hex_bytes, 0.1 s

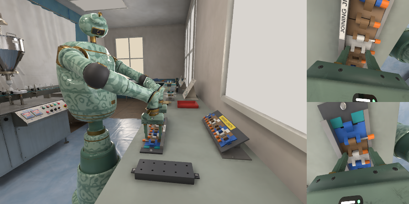R -6 336 703, 1 100 -1, -99 1 14, 63. L 25 332 892, -1 100 0, -99 -1 14, 48. Base. Camera 365, 0 21 98, 100 2 0

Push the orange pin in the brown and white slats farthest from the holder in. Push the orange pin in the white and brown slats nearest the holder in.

8418137B98008008003BD8038177BF80A7FF8028EA800800800
